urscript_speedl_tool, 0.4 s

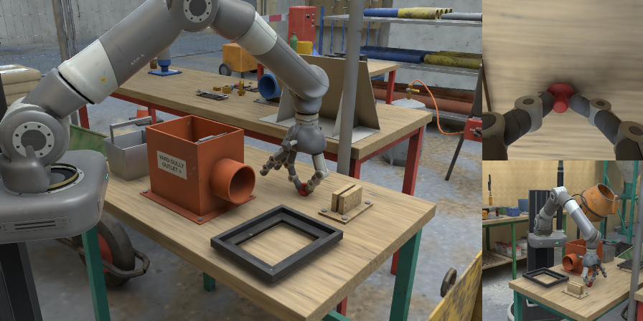R 171 510 1107, 0 100 -1, -72 1 69, 15, tips 0 -21 175, 30 122 159, 0 18 177, -30 122 159. Base. Camera 545, 0 37 93, 100 1 0

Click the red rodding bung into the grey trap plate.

speedl(in_tool([0.001, 0.000, -0.043, 0.00, 0.00, 0.01]), a=5)
rq_move(254)
set_thumb([0.000, 0.018, -0.008])
set_index([0.000, -0.024, 0.016])
set_middle([0.000, -0.025, -0.014])
set_ring([0.000, -0.024, 0.016])
set_base([0.000, 0.000, 0.000])
